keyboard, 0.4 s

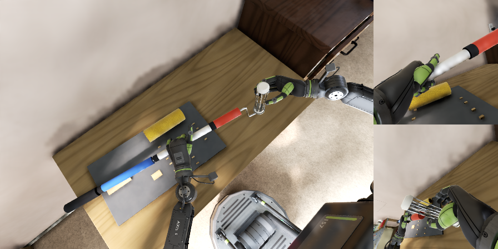R 273 624 370, -86 25 -45, -39 25 89, 52, tips 15 13 124, 21 81 126, 4 80 125, -12 81 121, -28 83 109. L -12 745 262, 9 60 80, 38 72 -58, 0, tips 63 -98 78, 21 -32 67, 5 -31 57, -11 -29 51, -28 -39 66. Base. Camera 1668, 0 92 38, 100 0 0

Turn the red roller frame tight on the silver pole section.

R> d28 r9 w14 j1
